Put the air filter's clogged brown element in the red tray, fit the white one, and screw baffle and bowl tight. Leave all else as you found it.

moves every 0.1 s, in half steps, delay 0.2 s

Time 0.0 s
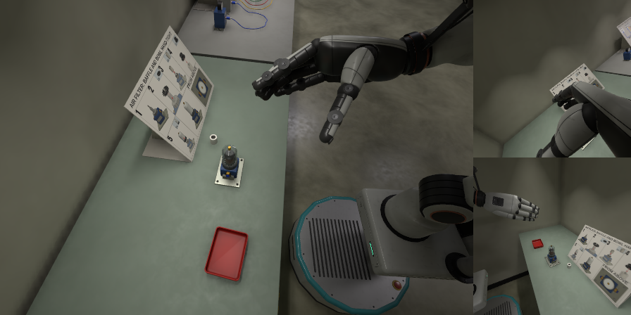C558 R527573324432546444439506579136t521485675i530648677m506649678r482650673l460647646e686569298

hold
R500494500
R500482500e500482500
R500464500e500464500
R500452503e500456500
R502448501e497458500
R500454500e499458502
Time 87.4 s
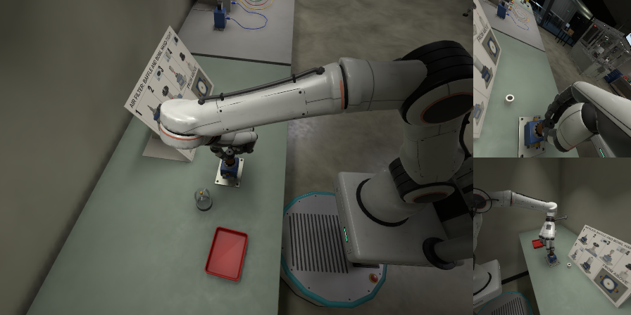C558 R497647348501600499563500578019t522545676i533585678m509586678r486557586l470557577e577558319

R505500504500400503500
R505500504500402503500t501512497r499501497l500501498
R505500504500404503500
R505500504499404502500i500498499r499502498l500501499
R506500502499412502500
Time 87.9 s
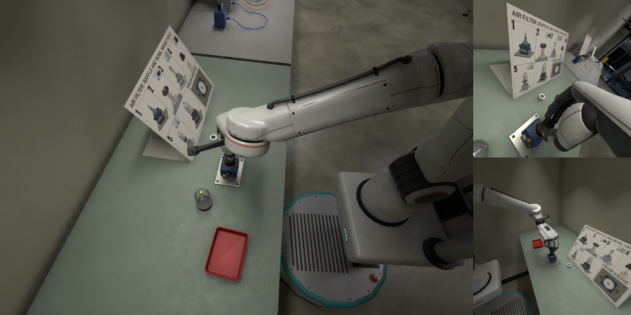C558 R497646348501600500472501596018t522545677i533584677m509586677r486558581l469558573e604546318

R506502502497428503500
R503502503497440503500
R503502503497450503500
R503502503497458503500t499511497i499496499r500502499
R503502503497462503500
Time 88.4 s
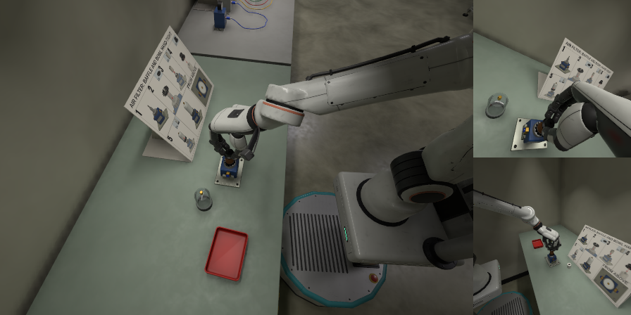C558 R497646348502600500418501557018t523546677i534586677m509587677r485560580l469559573e621544319

R503500503499464502500
R502500504497468500500
R500502503497468500500
R500500503497466500500
R502500501497464500500
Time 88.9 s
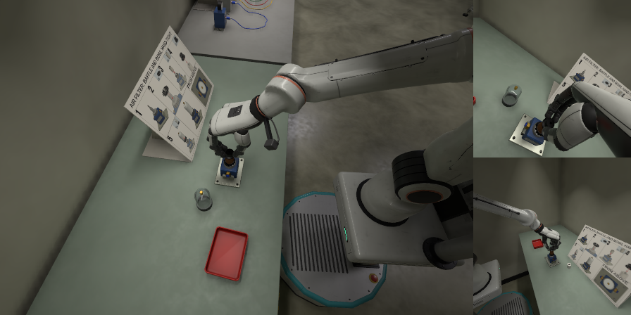C558 R497646348501600501402501520018t523546677i533586678m509587678r486561579l469559573e623544319

R502500501497460500500
R500500503496456502500
R499500502496452502500
R499500502497446500500
R499498502497438500500
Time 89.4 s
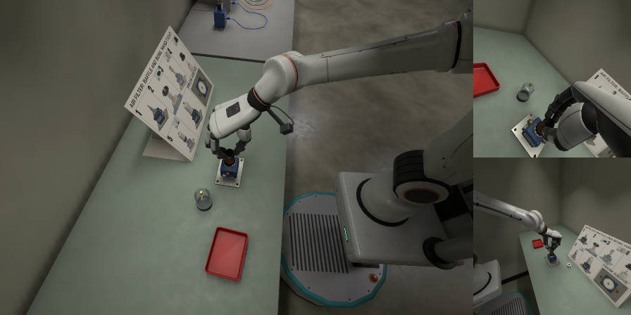C558 R497646348500600501402500481018t522547676i533586678m509587678r486561579l469559573e618544321

R499498502496430499500
R499498502496420499500
R499498502496412499500
R500496500497406497500
R500496500497404497500
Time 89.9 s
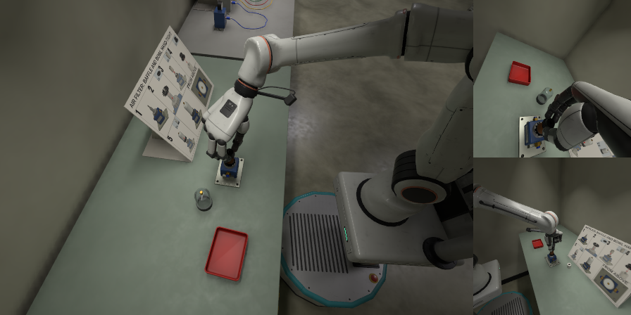C558 R497646348499600502435500424018t522547676i533586678m509587678r486561579l469559573e604547330

R499494502497404497500
R499494502497410495500
R498496499498444493500
R500500497499482494500
hold
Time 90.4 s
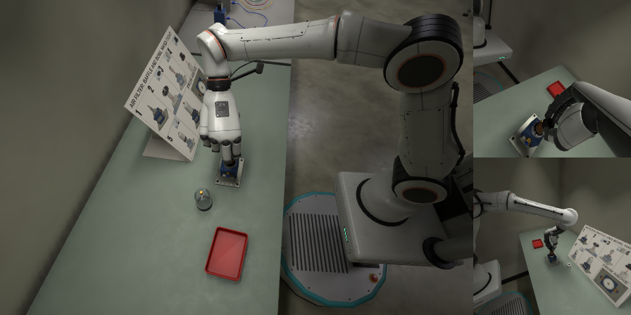C558 R497645348498600501510501401018t521547676i533586678m509588678r486561579l469559573e581558339

Rt500508498i500497499m500495498
Rt500506498m500496498
R501492498
R503486500m500495498
R510480510500506500500
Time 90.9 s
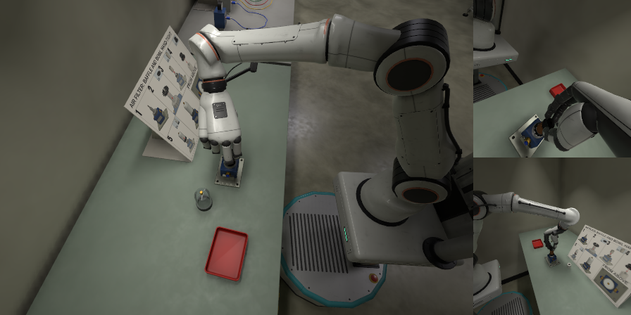C558 R497645348500600500518500402019t521546676i534586677m509588678r486561579l469559573e578560339

R517478524500516500500
R528490541500536500500
R538508555500552500500
R540520559500560500500t501508498
R536526553499562502500t501510498i499497499m499494498
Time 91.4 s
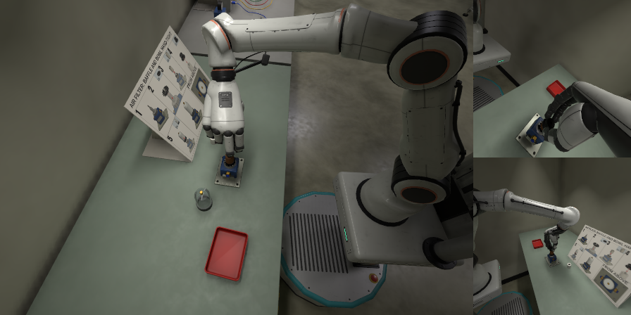C558 R500642353500600500504500400019t521546676i534585677m509588678r486561579l469559573e583557340

R534530546502564501500i499496499
R532532542502564501500
R531534541502566501500m500493497
R529538540503564503500
R528544539503564503500
